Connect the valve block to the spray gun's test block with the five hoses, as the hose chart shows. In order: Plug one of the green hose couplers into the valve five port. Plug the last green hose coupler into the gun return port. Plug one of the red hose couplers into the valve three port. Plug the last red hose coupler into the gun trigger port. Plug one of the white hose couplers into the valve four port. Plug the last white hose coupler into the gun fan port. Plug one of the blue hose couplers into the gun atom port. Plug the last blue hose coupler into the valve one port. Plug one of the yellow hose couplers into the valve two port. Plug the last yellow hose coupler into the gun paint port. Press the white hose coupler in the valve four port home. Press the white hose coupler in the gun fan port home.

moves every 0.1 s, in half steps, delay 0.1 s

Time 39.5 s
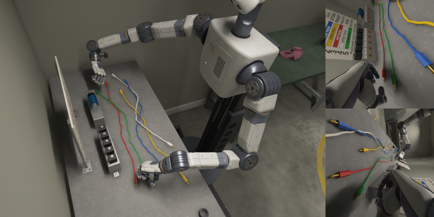C550 R423744488461579452578500437000t517540606i520551607m506544568r490541560l478540555e494675529 L506749346471584455581497442014t518473606i517433608m506456574r490460566l479461559e616719367

R488532493e472500380
R496514495e481494409
Re492494455
R501500503
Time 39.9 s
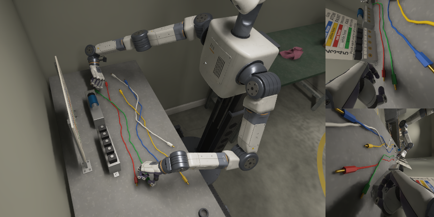C550 R421748486461579452578500437000t517540606i520551607m506544568r490541560l478540555e490675512 L506749346471585455581497442014t518473606i517433608m506456574r490460566l479461559e616719367

hold
hold
hold
hold
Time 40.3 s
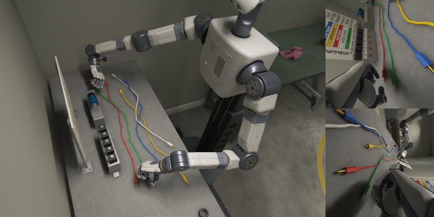C550 R421748487461579452578500437000t517540606i520551607m506544568r490541560l478540555e490675511 L506749346471584455581497442014t518473606i517433608m506456574r490460566l479461559e616719367

R499498502
R498494503
R494490506e504496524
R492486505e506496536
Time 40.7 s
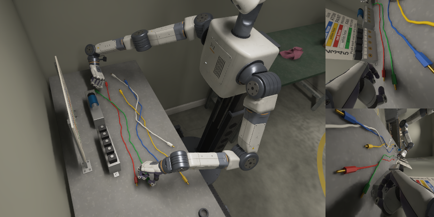C550 R421747487461579452578500437000t517540606i520551607m506544568r490541560l478540555e490675514 L506749346471584455581497442014t518473606i517433608m506456574r490460566l479461559e616719367

R493482508e508494549
R497474510499500502500e510494557
R501468510
R505464510
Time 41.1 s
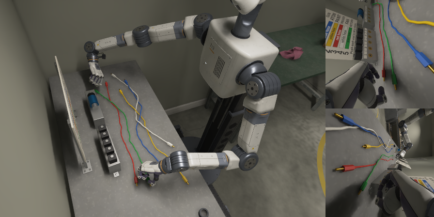C550 R420742489460578452577501437000t517540606i520551607m506544568r490541560l478540555e492673525 L506749346471584455581497442014t518473606i517433608m506456574r490460566l479461559e616719367

R512464507
R517462506
R524462503
R527464502
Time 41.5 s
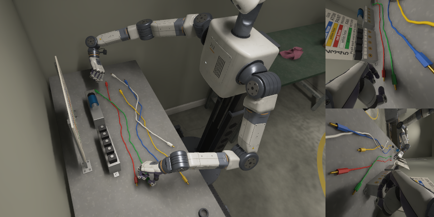C550 R423734490460579453577501437000t517540606i520551607m506544568r490541560l478540555e496671539 L506749346471585455581497442014t518473606i517433608m506456574r490460566l479461559e616719367

R527468502
R523476500499498497500
R519482500
R510490499
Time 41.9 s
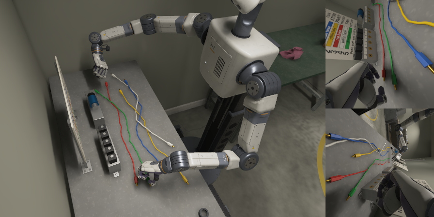C550 R428728490461579452578500437000t517540606i520551607m506544568r490541560l478540555e500668547 L506749346471584455581497442014t518473606i517433608m506456574r490460566l479461559e616719367

R504496500
hold
hold
hold
R493520496
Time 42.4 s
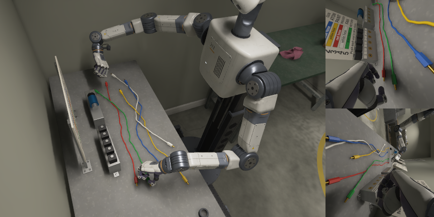C550 R429728490462579452578500437000t517540606i520551607m506544568r490541560l478540555e500668548 L506749346471584455581497442014t518473606i517433608m506456574r490460566l479461559e616719367

R485538493
R482548491
R482546491
R482546491
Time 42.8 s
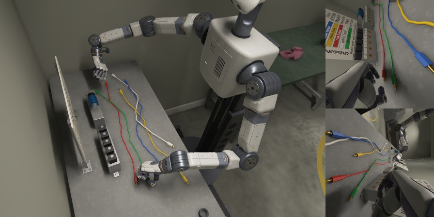C550 R426736489462579452578499437000t517540606i520551607m506544568r490541560l478540555e497672540 L506749346471584455581497442014t518473606i517433608m506456574r490460566l479461559e616719367

R481546493
R481544493
R482542491502502501500
R488532493e475502391
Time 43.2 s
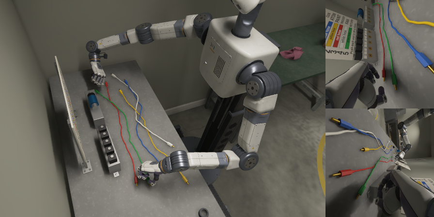C550 R422745487462579452578499437000t517540606i520551607m506544568r490541560l478540555e493676523 L506749346471584455581497442014t518473606i517433608m506456574r490460566l479461559e616719367

Re483496417
hold
hold
hold
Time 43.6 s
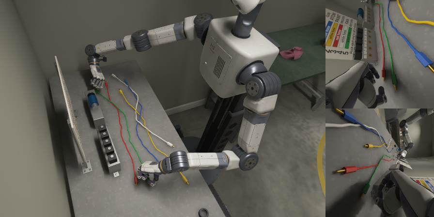C550 R421748486461579452578500437000t517540606i520551607m506544568r490541560l478540555e491675513 L506749346471585455581497442014t518473606i517433608m506456574r490460566l479461559e616719367

hold
hold
hold
R499498502
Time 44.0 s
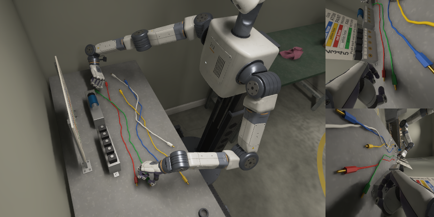C550 R421748487461579452577500437000t517540606i520551607m506544568r490541560l478540555e491675513 L506749346471584455581497442014t518473606i517433608m506456574r490460566l479461559e616719367

R498492503e500500516
R494488506e504496528
R494482506e506496544
R498476508499500502500e508498556
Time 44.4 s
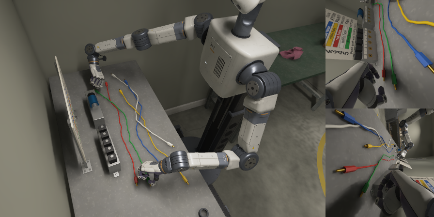C550 R420746487461579453577500437000t517540606i520551607m506544568r490541560l478540555e491675518 L506749346471584455581497442014t518473606i517433608m506456574r490460566l479461559e616720367

R499470509e513492564
R505466510
R511462509
R516460508
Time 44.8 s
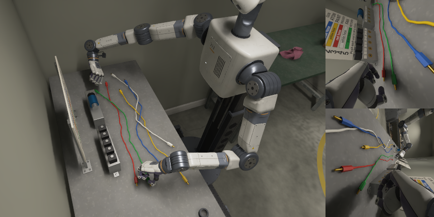C550 R421740489460579453577501437000t517540606i520551607m506544568r490541560l478540555e494672532 L506749346471584455581497442014t518473606i517433608m506456574r490460566l479461559e616719367

R521462504
R525464501
R527468502
R524472503
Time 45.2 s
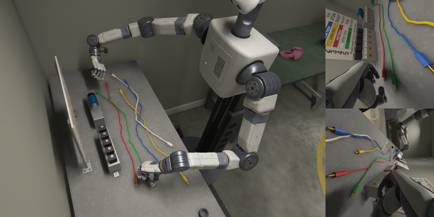C550 R425732490460578453577501437000t517540606i520551607m506544568r490541560l478540555e498669544 L506749346471584455581497442014t518473606i517433608m506456574r490460566l479461559e616719367

R519480500499498497500
R512488500
hold
hold
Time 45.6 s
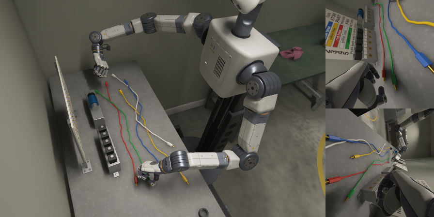C550 R429728490461579452578500437000t517540606i520551607m506544568r490541560l478540555e500668548 L506749346471584455581497442014t518473606i517433608m506456574r490460566l479461559e616719367

hold
R493518496
R488538493
R484548492
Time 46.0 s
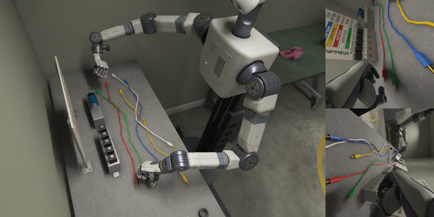C550 R427732489462579452578500437000t517540606i520551607m506544568r490541560l478540555e499669545 L506749346471584455581497442014t518473606i517433608m506456574r490460566l479461559e616719367

R482548491
R482546491
R482546491
R481544493
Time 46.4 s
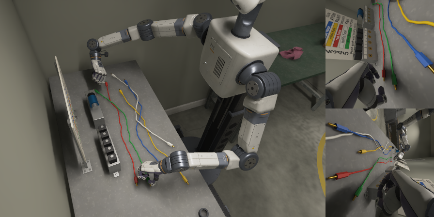C550 R424741488462579452578499437000t517540606i520551607m506544568r490541560l478540555e495674533 L506749346471584455581497442014t518473606i517433608m506456574r490460566l479461559e616719367

R481542493
R487532494e474502388
R496516495e486496426
hold
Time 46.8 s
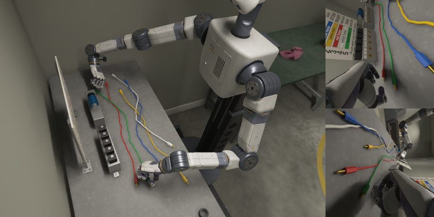C550 R421748486461579452578500437000t517540606i520551607m506544568r490541560l478540555e491675514 L506749346471585455581497442014t518473606i517433608m506456574r490460566l479461559e616720367

hold
hold
hold
hold
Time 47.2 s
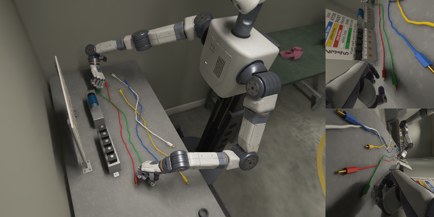C550 R421748487461579452578500437000t517540606i520551607m506544568r490541560l478540555e491675514 L506749346471584455581497442014t518473606i517433608m506456574r490460566l479461559e616720367

hold
R502496504e511504551
R511488505t500499500i500502500m500500501r500500501l501500501e528504604
R523486509t500492501i499510501m500500504r500499503l501499502e533502611
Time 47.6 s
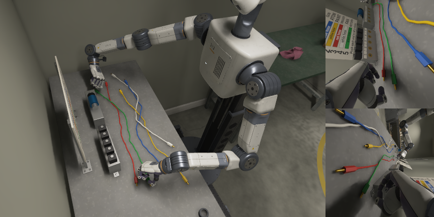C550 R422747487462579452578500437000t517540606i520552607m506544568r490541561l478540555e493676523 L506749346471585455581497442014t518473606i517433608m506456574r490460566l479461559e616720367

R522480506t500488502i499515501m500500506r500498504l501498503e529496583
R531474507t500488501i498513500e529492579
R544460508t500493500r500500502l500500502
R559452515t500498499r500500502
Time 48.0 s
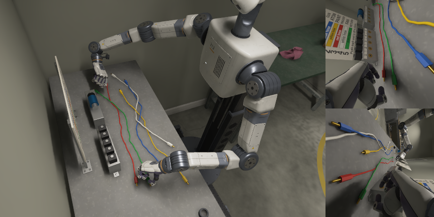C550 R429741488461579452578500437013t517527607i518566608m506544574r490540565l479538558e499674542 L506749346471585455581497442014t518473606i517433608m506456574r490460566l479461559e616719367

R564448518i499500500
R561450519r500500501l500500501
R554454514
R540468508
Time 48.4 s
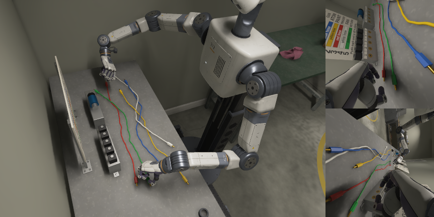C550 R442730492461579452578500437013t517527606i517567608m506544574r490540566l478539560e508667559 L506749346471584455581497442014t518473606i517433608m506456574r490460566l479461559e616719367

R518484501
R504496500
hold
hold
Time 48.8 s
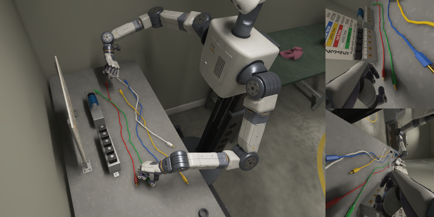C550 R444729492461579452578500437013t517527606i517567608m506544574r490540566l478539560e510665562 L506749346471584455581497442014t518473606i517433608m506456574r490460566l479461559e616719367

hold
hold
R498500496499502502500
R493498489495504504500
R488492477490508505500
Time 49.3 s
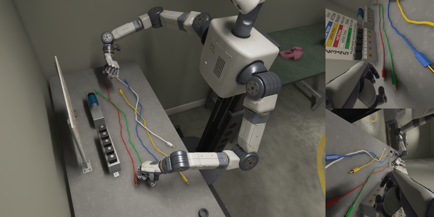C550 R443729491459577451577500436013t517527606i517567608m506544574r490540566l478539560e510666562 L506749346471584455581497442014t518473606i517433608m506456574r490460566l479461559e616719367

R482488464486512508500
R476482455482516510500
R471476447477520514500
R464470443473526514500
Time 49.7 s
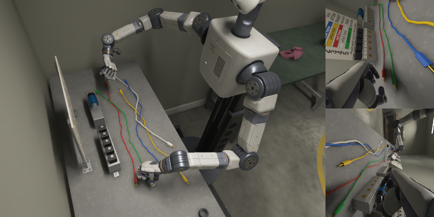C550 R438725482449568447570497428013t517527606i517567608m506544574r490540566l478539560e511668561 L506749346471584455581497442014t518473606i517433608m506456574r490460566l479461559e616719367

R460464443470532515500
R457460448468536514500
R454458456469542512500e508518498
R454460467470546507500e510518499
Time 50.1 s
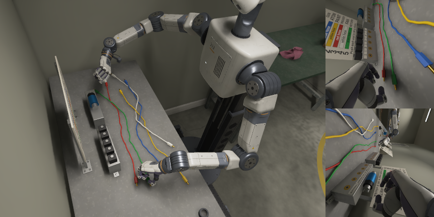C550 R428716472431552450550485415013t517527606i517567608m506544574r490540566l478539560e512672560 L506749346471584455581497442014t518473606i517433608m506456574r490460566l479461559e616719367

R454462479472552504500e513524498
R456472495474554501500e515530498
R462480509477556495500e517530499
R470494522481558489500
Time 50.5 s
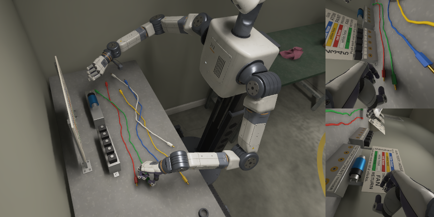C550 R419710471415545470516468406013t517527606i517567608m506544574r490540566l478539560e514677560 L506749346471584455581497442014t518473606i517433608m506456574r490460566l479461559e616719367

R480506532484558483500
R490518539489554479500e522530499
R502530543492552474500e523532497
R515540544497548470500e522528499
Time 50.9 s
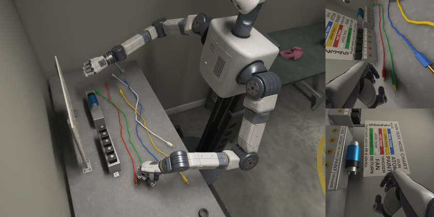C550 R416714479417556499474461411013t517527606i517566608m506544574r490540566l478539560e518682560 L506749346471584455581497442014t518473606i517433608m506456574r490460566l479461559e616719367

R527542544500542469500e521524501
R534544540503536469500e521522501
R541544537504532467500e517520499
R541540532504526470500e514516499
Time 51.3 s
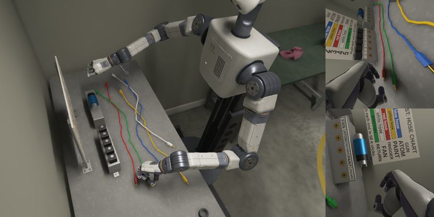C550 R423723489435573520444471422013t517527606i517566608m506544574r490540566l478539560e522687560 L506749346471584455581497442014t518473606i517433608m506456574r490460566l479461559e616719367

R542536528505522473500e514514499
R538530523505516477500e512510500
R532522517504512482500e508508498
R523516512504508486500e505506499
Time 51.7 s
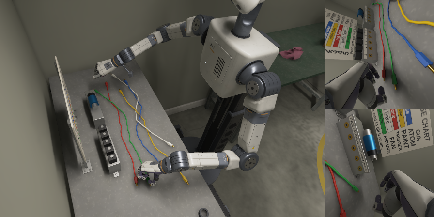C550 R433730494452582531430485430013t517527606i517566608m506544574r490540566l478539560e525689560 L506749346471584455581497442014t518473606i517433608m506456574r490460566l479461559e616719367

R513508506502506492500
hold
hold
hold
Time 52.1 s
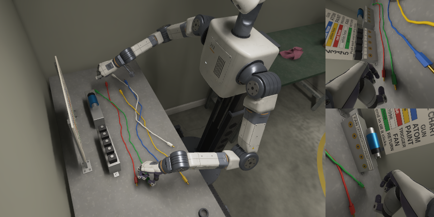C550 R434731495455583532429488431013t517527606i517566608m506544574r490540566l478539560e526690560 L506749346471584455581497442014t518473606i517433608m506456574r490460566l479461559e616719367

R487512494499498497500
R472528488496498495500
R462548482
R460562481497500498500
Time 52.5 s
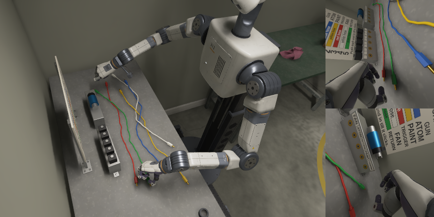C550 R429737493456585530429488431013t517527606i517566608m506544574r490540566l478539560e523692555 L506749346471584455581497442014t518473606i517433608m506456574r490460566l479461559e616719367

R465564484
R472560488502500504500
R482554491504500505500
R490544494
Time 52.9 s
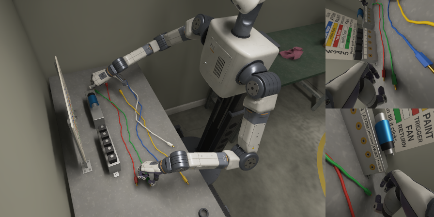C550 R423749490456584531429488431013t517527606i517566608m506544574r490540566l478539560e522699547 L506749346471584455581497442014t518473606i517433608m506456574r490460566l479461559e616719367

R495524497502500501500
hold
R503508495
hold
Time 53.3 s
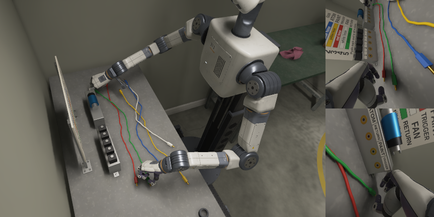C550 R422752491455584531429488431013t517527606i517566608m506544574r490540566l478539560e522700546 L506749346471584455581497442014t518473606i517433608m506456574r490460566l479461559e616719367

hold
R502502492 L502502501499490502500
Ri500501500 L503502507496480502500e500518547
R502504492503498502500 L504504512496470502500
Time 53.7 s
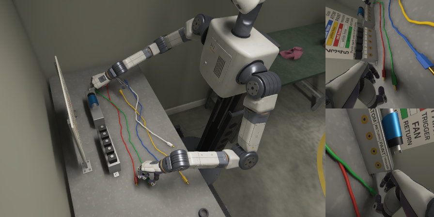C550 R422753491455584531429487431013t517527606i517566608m506544574r490540566l478539560e522700546 L506749347473584452585497447014t518473606i517433608m506456574r490460566l479461559e616721371

R502506492 L504504512493466503500
R503506490 L505508508493464503500e495518558
R503504490 L504508505493464503500e496512545
R503504490 L504510505493462503500e493508538
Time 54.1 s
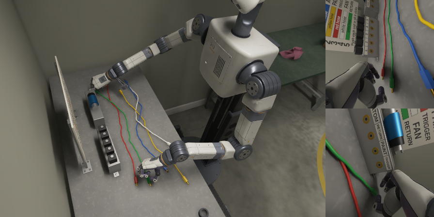C550 R422753491454583531429487430013t517527606i517567608m506544574r490540566l478539560e523700545 L508750348485581444596498470014t518473606i517433608m506456574r490460566l479461559e615725383

R502504489 L501512505493464503500e490506539
R502506489504498500500 L501514503493464503500e485506536
L501514503493464503500e484504530
R503506490 L499514502495466501500e482504522
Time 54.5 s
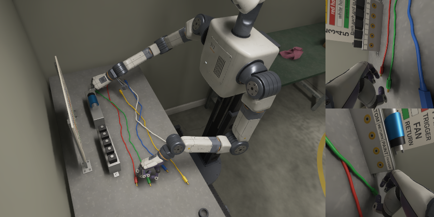C550 R422754491454583531430487430013t517527606i517567608m506544574r490540566l478539560e523701545 L509752350500578438600499500014t518473606i517433608m506456574r490460566l479461559e613726390

L500514500495470501500e482502515
R502506489 L501516498496476502500e487500506
R502506489 L500520500497486501500e494498499
R502514489 L498524499e498498492
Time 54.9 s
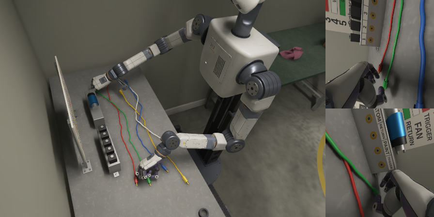C550 R423755491454583531430487430013t517527606i517567608m506544574r490540566l478539560e523701545 L510755350508577436599500514014t518473606i517433608m506456574r490460566l479461559e610726392

R502522489 L499526497500498500500e502498485
R502522489 L499524497e504498482
R502516489504498500500 L499516497e503498480
R502510489 L499510497
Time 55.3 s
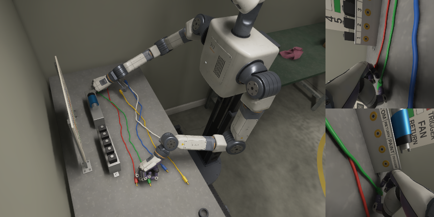C550 R423759491453583530430487430013t517528606i517567608m506544574r490540566l478539560e523702544 L509759350509577436599501515014t517473606i517433608m506456574r490460566l479461559e611726389

hold
Ri500501501
Rt501504501i501496501 Lt500495501i501505500
Ri501495500
Ri501494500
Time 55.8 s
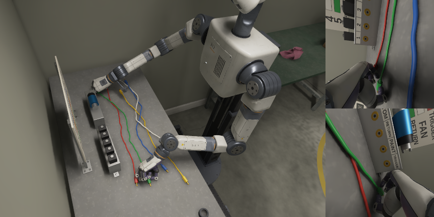C550 R423759491453583530430487429010t517529606i518565608m506544574r490540566l478539560e523702543 L509759350509577436599501515011t517471606i517434608m506456574r490460566l479461559e611726388

Rt501503500i501494499 Li501505500
Ri501495500 Li500505500
Rt501500500i500499500 Lt500499500i500505500
Rt501505497i501494496m500500499r500500499l501501499 Lt501499499i500503499
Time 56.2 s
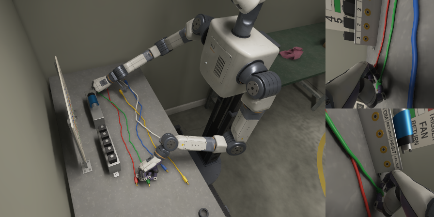C550 R423759490453583531431487429005t517531606i518559608m506544574r490540566l478539560e523702543 L509759350509577436599501515006t517468607i518439608m506456574r490460566l479461559e611726388

Rt502512493i503487491m500500497r500500497l501500497 Lt502491495i502509495m500500497r500500498l500500498
Rt503518491i504482488 Lt502484491i503515491r500500497
Rt502516491m500500497r500500497l501500497 Lt503482490i504516490m500500497l501500497
Rt502518490i505480487m500500497r500500497l501501497 L500504500t503482490i503517490m500500497r500500497
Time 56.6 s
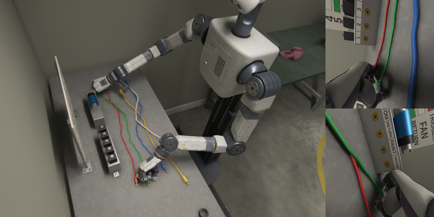C550 R423759490453583531431487429004t518533606i518559608m506544571r490540563l479539557e523702543 L509759350509577436599501515003t517467606i520442606m506456572r490460564l479461557e611726388

R501494491m500500497 L500496500t503481490i502517491m500500497r500500497l501499498e501498491
R501484491m500500497r500500497l500500498 L498486499m500500497l501500498e501496479
R501468491m500500497r500501497l500500498 L499470497t502483490i503515492m500500497r500500497l500500498e500494469
R501456491 L502462497t501487492i502511494m500500497l500500498e498496476
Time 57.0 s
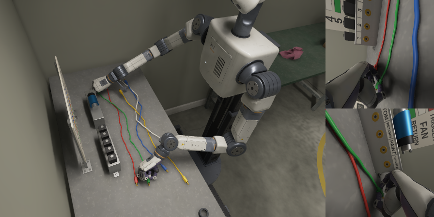C550 R423758490454583531430488429003t519533606i518558609m507544568r490540560l479540554e523701544 L509758350509577436599500515002t518467607i519443607m506456568r490460561l479460555e611725385

R501466491m500500497r500501497l500501498 L501474498t500491495i500506497m500500497r500499497l500500498e497498486
R500482493 L501490498m500500497r500499497l500499498
Rt500518489i505480485m500500497r500501498 Lm500500497l500499498
Li501507497m500499498r500499498
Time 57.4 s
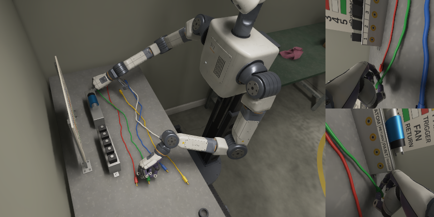C550 R423753490453583531431488429003t520533606i518558609m507544565r490541557l479540552e523700546 L510753350509577436599501514003t518467607i518442607m506456565r490459558l479460552e611725383

Rm500501498r500501499l500501499
hold
Lr499498499l500499499
Rt499518489r499502499 L499502497
L500502496
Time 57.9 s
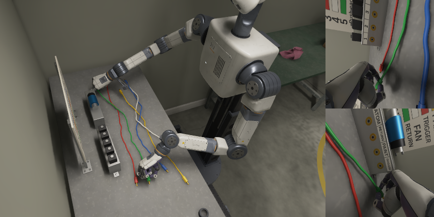C550 R423753490453583531431488429004t519533607i518558609m507545562r490542556l478541551e523700546 L510753350509577436599500515003t518467607i518442607m506455563r490458556l478459551e611725383

hold
L499500497
hold
hold
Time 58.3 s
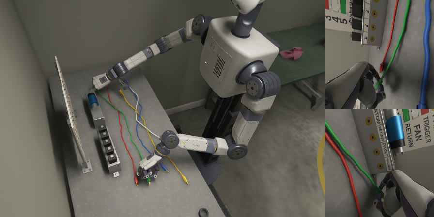C550 R423753490453582531431488429004t519533607i518558609m507545562r490543556l478541551e523700546 L510753349509577436599501515003t518467607i518442607m506455563r490457556l478458550e611725383

R514482497499494495500 L503480511504508500500
R529470499496486491500 L502460524510516499500
R541466502494478487500 L498454538516524500500
R546470505493472484500t499516490i504481486 L491458549522528499500
